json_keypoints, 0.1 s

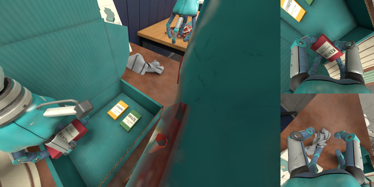R 212 -516 184, 1 0 -100, -2 100 0, 78, tips 0 -49 123, 33 0 123, 0 43 123, -30 0 123. L 291 -21 118, -1 2 -100, -99 11 1, 40, tips 0 27 123, 41 0 123, 0 -26 123, -42 0 123. Base. Head -58 52. Camera 116 -64 349, 33 -52 -79, -85 -53 0
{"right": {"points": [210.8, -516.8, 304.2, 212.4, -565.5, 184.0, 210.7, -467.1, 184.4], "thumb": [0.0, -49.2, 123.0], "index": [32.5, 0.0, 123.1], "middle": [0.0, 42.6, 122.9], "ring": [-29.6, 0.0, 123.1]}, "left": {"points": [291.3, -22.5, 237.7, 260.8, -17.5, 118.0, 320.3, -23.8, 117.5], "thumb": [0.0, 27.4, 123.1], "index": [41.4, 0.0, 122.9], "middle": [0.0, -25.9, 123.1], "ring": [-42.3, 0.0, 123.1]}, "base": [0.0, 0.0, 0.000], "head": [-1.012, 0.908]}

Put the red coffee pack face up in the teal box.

{"right": {"points": [210.8, -516.7, 304.2, 212.4, -565.2, 184.0, 210.7, -467.1, 184.4], "thumb": [0.0, -50.1, 123.5], "index": [32.2, 0.0, 123.1], "middle": [0.0, 42.3, 122.9], "ring": [-29.4, 0.0, 122.5]}, "left": {"points": [292.5, -38.8, 236.6, 269.1, -35.6, 116.8, 313.7, -41.1, 116.3], "thumb": [0.0, 18.2, 120.4], "index": [28.5, 0.0, 121.1], "middle": [0.0, -11.7, 117.7], "ring": [-29.3, 0.0, 121.3]}, "base": [0.0, 0.0, 0.001], "head": [-1.009, 0.908]}
